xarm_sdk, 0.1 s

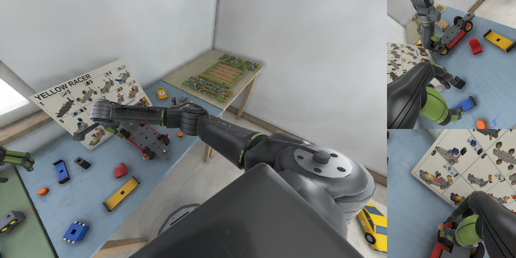R 591 74 83, 0 -13 -99, 94 35 -4, 2, tips 16 34 124, 16 57 126, 7 45 65, -10 42 58, -22 41 52. L 502 357 179, 1 1 -100, -20 98 1, 45, tips 15 -17 124, 23 -77 126, 6 -77 125, -10 -40 66, -21 -39 60. Base. Camera 88 -37 583, 53 -33 -78, -53 -85 0
right.set_servo_cartesian([591.4, 74.1, 82.6, -177.4, 7.0, 110.8])
right.set_gripper_position(17)
right.move_thumb(15.9, 34.2, 124.0)
right.move_index(15.8, 57.4, 125.6)
right.move_middle(6.6, 44.8, 64.9)
right.move_ring(-10.2, 42.4, 57.6)
right.move_little(-21.5, 41.2, 52.4)
left.set_servo_cartesian([502.4, 356.6, 179.0, 179.5, 0.5, -168.6])
left.set_gripper_position(396)
left.move_thumb(15.1, -16.9, 124.2)
left.move_index(23.3, -76.6, 125.8)
left.move_middle(6.3, -76.6, 125.4)
left.move_ring(-10.1, -40.4, 66.2)
left.move_little(-21.4, -39.2, 59.5)
base.move(0.0, 0.0, 0.0)

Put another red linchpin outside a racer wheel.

right.set_servo_cartesian([591.4, 74.7, 81.2, -177.4, 7.0, 110.8])
right.set_gripper_position(0)
right.move_thumb(16.2, 40.7, 122.3)
right.move_index(17.1, 50.0, 123.1)
right.move_ring(-10.5, 41.8, 57.1)
right.move_little(-21.1, 40.8, 52.8)
left.move_thumb(15.4, -16.8, 124.9)
left.move_index(23.3, -76.0, 125.5)
left.move_middle(6.3, -76.2, 125.3)
left.move_ring(-10.1, -40.4, 65.7)
left.move_little(-20.7, -39.1, 59.6)
